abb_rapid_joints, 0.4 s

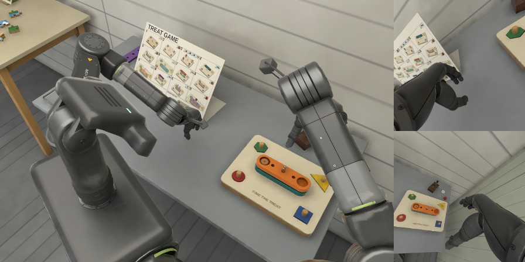R joints 115 34 -73 102 -99 101 -114, 456 -112 458, 0 0 -100, 100 0 0, 96, tips 15 -12 123, 21 106 124, 4 106 125, -13 107 122, -28 104 102. L joints 99 61 -121 129 39 -77 108, 409 283 112, 0 0 -100, -89 -47 0, 39, tips 15 -20 124, 24 -74 125, 6 -74 125, -10 -40 66, -21 -39 60. Torso joints 326. Base. Camera -32 -346 1010, 39 52 -76, 81 -59 1
T_ROB_R: MoveAbsJ [114.9,34.3,-73.4,102.5,-98.8,100.9,-114.1], vmax, fine, tool0;
T_ROB_R: g_MoveTo 96.0;
T_ROB_R: Set_thumb [14.9,-12.1,123.1];
T_ROB_R: Set_index [21.1,105.7,124.2];
T_ROB_R: Set_middle [3.9,106.3,125.3];
T_ROB_R: Set_ring [-12.5,106.7,121.6];
T_ROB_R: Set_little [-28.2,104.4,102.2];
T_ROB_L: MoveAbsJ [99.2,61.1,-121.3,128.8,39.2,-77.2,108.4], vmax, fine, tool0;
T_ROB_L: g_MoveTo 38.8;
T_ROB_L: Set_thumb [15.2,-19.9,124.1];
T_ROB_L: Set_index [24.1,-73.5,125.3];
T_ROB_L: Set_middle [6.4,-73.8,125.4];
T_ROB_L: Set_ring [-9.8,-40.0,66.2];
T_ROB_L: Set_little [-21.4,-39.1,59.5];
Set_torso [326.3];
Set_base [0.0,0.0,0.0];

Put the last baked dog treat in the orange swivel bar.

T_ROB_R: MoveAbsJ [114.9,34.2,-73.4,102.4,-98.9,100.9,-114.1], vmax, fine, tool0;
T_ROB_R: Set_thumb [14.9,-12.0,123.1];
T_ROB_L: MoveAbsJ [99.7,85.2,-123.9,134.3,32.7,-69.2,93.2], vmax, fine, tool0;
T_ROB_L: g_MoveTo 38.9;
T_ROB_L: Set_thumb [15.3,-19.6,124.1];
T_ROB_L: Set_index [23.5,-74.0,124.7];
T_ROB_L: Set_middle [6.6,-73.1,124.7];
T_ROB_L: Set_ring [-9.8,-40.0,66.3];
T_ROB_L: Set_little [-21.1,-38.9,60.2];
Set_base [-0.2,-0.1,0.0];
